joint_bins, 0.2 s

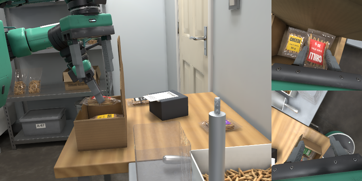R joints 116 46 -94 114 -75 100 -64, 510 -217 1038, 8 -11 -99, -76 -65 1, 68. L joints 97 15 -91 117 74 -93 111, 487 -37 920, 40 0 -92, 14 -99 6, 48. Torso joints 514. Base. Camera 596 -817 1146, 0 96 -26, 100 -2 -7

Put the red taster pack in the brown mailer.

128 128 128 128 128 128 128 158 128 127 128 127 128 128 128 112 128 128 128 128
